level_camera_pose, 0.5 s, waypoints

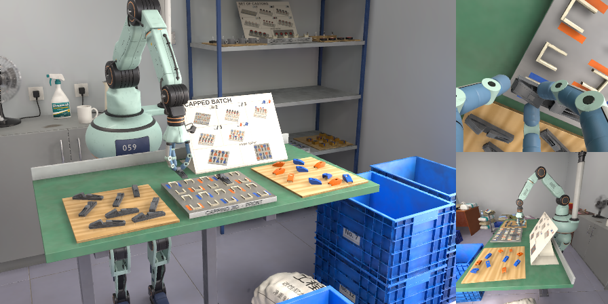R -185 517 1547, -1 100 -1, 41 -1 -91, 27, tips 0 -34 147, 14 7 147, -13 7 147. Base. Camera 603, 0 29 96, 100 1 0
R454629637499600499541499409027t500500500i500500500m500500500 B500500500

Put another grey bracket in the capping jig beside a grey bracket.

R477633641501600500544499410013i495499498m505499498
